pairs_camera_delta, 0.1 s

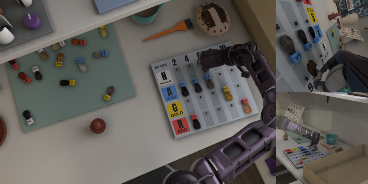R 242 -118 1132, -16 -23 96, -94 33 -8, 7, tips 13 25 104, 13 53 105, 5 37 53, -8 35 48, -18 34 43. Base. Camera 1130, 0 -23 -97

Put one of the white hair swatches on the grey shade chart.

position x=+4 y=+2 z=+14 rotation rx=+0.0 ry=+0.4 rz=+0.2 grip=-7 thumb thumb_x=+1 thumb_y=+12 thumb_z=-4 index index_x=+2 index_y=-11 index_z=-3 middle middle_x=+0 middle_y=+0 middle_z=+0 ring ring_x=+0 ring_y=+0 ring_z=+1 little little_x=+0 little_y=+0 little_z=+0
